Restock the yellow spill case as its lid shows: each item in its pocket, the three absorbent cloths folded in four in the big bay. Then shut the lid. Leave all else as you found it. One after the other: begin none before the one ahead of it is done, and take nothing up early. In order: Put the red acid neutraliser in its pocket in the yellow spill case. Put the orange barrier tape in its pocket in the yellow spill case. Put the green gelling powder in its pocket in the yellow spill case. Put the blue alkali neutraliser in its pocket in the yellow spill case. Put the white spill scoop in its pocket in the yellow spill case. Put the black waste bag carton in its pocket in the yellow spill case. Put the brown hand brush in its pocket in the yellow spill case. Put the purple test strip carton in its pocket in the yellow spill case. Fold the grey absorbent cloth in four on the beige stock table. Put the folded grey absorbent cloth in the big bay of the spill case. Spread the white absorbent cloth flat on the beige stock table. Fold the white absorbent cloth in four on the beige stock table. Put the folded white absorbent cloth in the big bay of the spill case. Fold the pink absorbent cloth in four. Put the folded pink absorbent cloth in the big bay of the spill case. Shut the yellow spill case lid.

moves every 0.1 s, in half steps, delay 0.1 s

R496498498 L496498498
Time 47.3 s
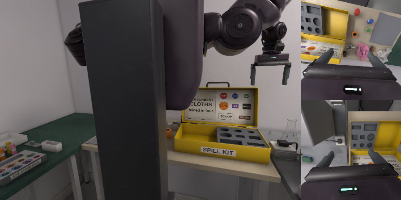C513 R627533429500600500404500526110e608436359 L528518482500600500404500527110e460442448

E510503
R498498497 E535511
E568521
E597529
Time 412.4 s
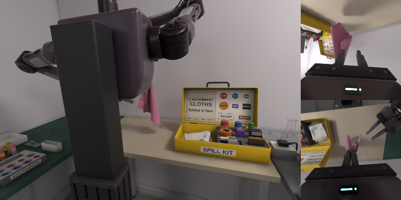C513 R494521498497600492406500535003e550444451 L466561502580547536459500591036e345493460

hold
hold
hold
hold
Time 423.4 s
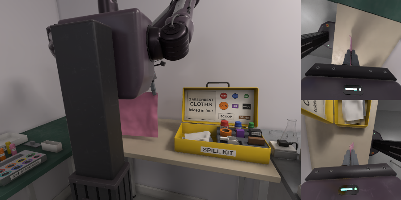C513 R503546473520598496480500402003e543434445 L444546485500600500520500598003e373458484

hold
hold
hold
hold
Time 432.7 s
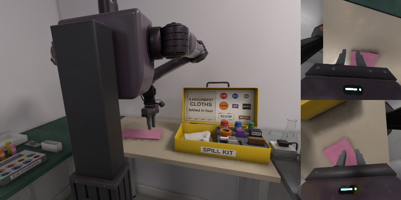C513 R495596474502600499439501421030e557492461 L433596487500600500521500598030e370488488

R487486520501534502500 L466478511
R485488523501534502500 L465480514
R486490525500534500500 L466480518
R484490526500534500500 L467482520
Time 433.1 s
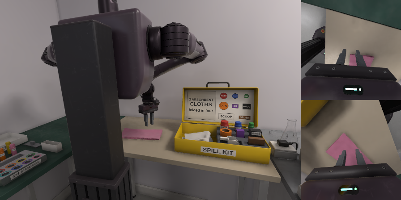C513 R492593478499600500420500440030e557493461 L425591490500600500521500598030e361486482

R486488525500534500500 L468482521
R487490522500532500500e482498509 L471484520
R488490520500528500500 L474486517
R491492516502522499500 L479488513
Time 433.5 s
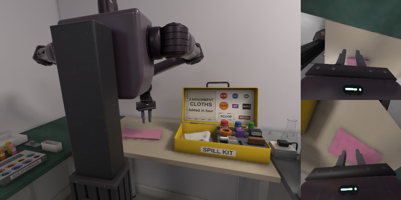C513 R488591484500600500407499463030e553493463 L417587495500600500521500598030e355484476

R496494510500516500500 L486490508
R498496505500508500500 L493494503
hold
hold
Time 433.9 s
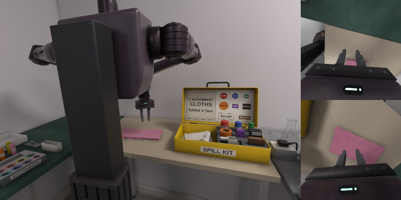C513 R486589488500600500403500475030e551494464 L414586497500600500521500598030e353484473

hold
R494508502501508502524
R487520510501518502500
R480528514500526500500
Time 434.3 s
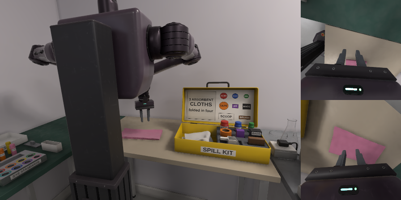C513 R485591488499600500402499479030e550494464 L414586497499600500521500598030e353484473

R475532519502530499500
R473534519502532499500
R475534519500532500500
R477538518500530500500
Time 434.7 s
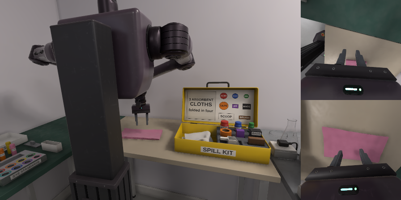C513 R479598493500600500400500502054e543500466 L414586497499600500521500598030e353484473

R479542513500526500500
R483544507503520501500e470526501
R488542503503514501500e476522499
R496536500e481522497
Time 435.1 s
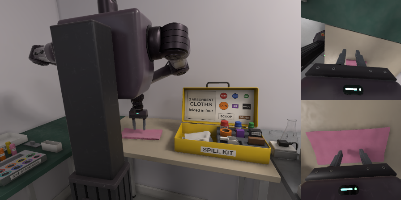C513 R475608496500600500402500520054e536507466 L414586497499600500521500598030e353484473

R501526497e488514498
R501512497
R501502497
R501500497
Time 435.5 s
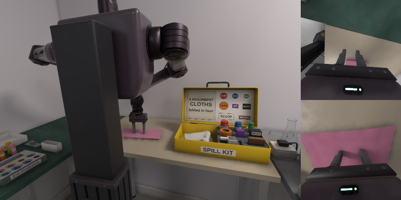C513 R474613496500600500402500522054e534510466 L414586497499600500521500598030e353484473

hold
hold
hold
R501500497
R501502497
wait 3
R501502497
hold
R501500497
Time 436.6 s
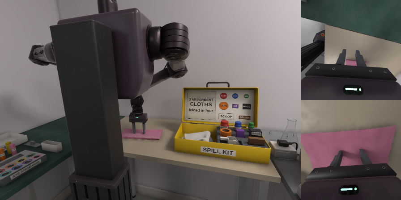C513 R474614496500600500402500522054e533510466 L414586497499600500521500598030e353484473

hold
R501500497500502500490
R501500497500502500490
R501502497500500500490
hold
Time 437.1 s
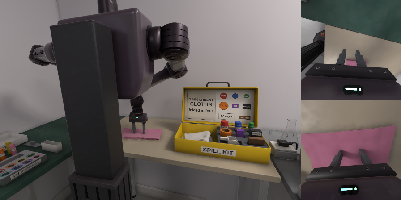C513 R474614496500600500403500523051e533510466 L414586497499600500521500598030e353484473

R501502497500500500490
R503500497500500500490
R503502497500500500490
R504502499500500500490
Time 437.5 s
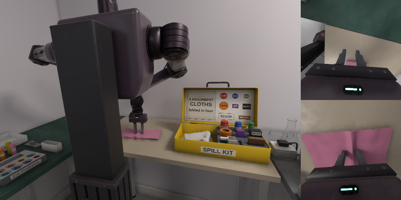C513 R474614496500600500403500522033e533511466 L414586497499600500521500598030e353484473

R502500499500500500490
R502502499500500500490
R501502497500500500490
R503502497500500500492
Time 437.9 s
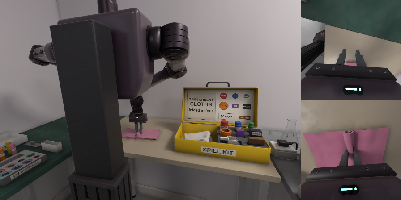C513 R474614496500600500402500522015e533511466 L414586497499600500521500598030e353484473

R503502497500500500492
R506502498500500500494
R506502498500500500494
R505502496500502500495
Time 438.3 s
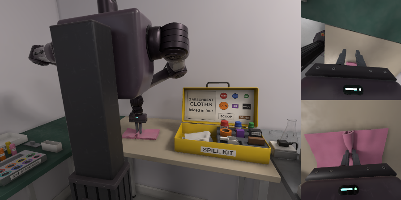C513 R474614496500600500402500522009e533511466 L414586497499600500521500598030e353484473

R503502497500502500495
R504502499500500500500
hold
R503504497
hold
R504502499 L502498499
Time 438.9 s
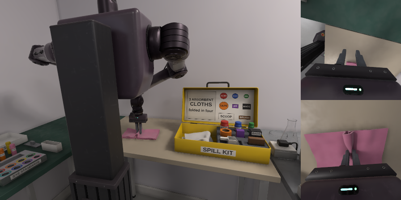C513 R474614496499600500403499522009e533511466 L414586497499600500521500598030e353484473

hold
hold
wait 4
R503486497500498500500
R507472495500496500500
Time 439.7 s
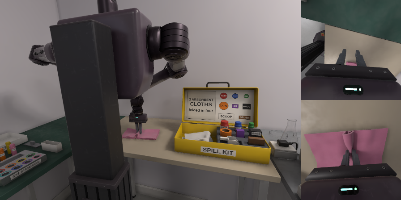C513 R474614496499600500402499522009e533511466 L414586497499600500521500598030e353484473

R508458493499494498500
R507446491501492497500
R510442487500490500500
R510444483500490500500
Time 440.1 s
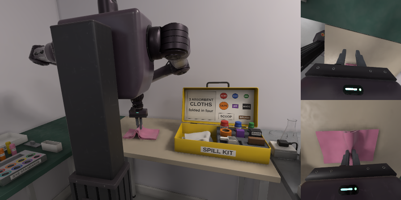C513 R476604495500600500401500516009e537506466 L414586497499600500521500598030e353484473

R513446480500492500500e522466502
R515448479500492500500
R519450477499490498500
R521452477500492500500e525464497
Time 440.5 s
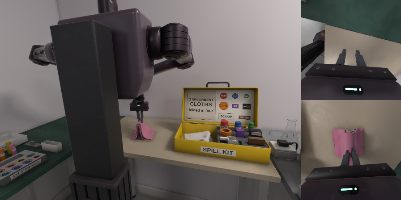C513 R479592491500600501400500510008e543499466 L414586497499600500521500598030e353484473

R528456472498494501500e528452495
R533460470e529456493
R538466470e532458489
R539470469e534460482
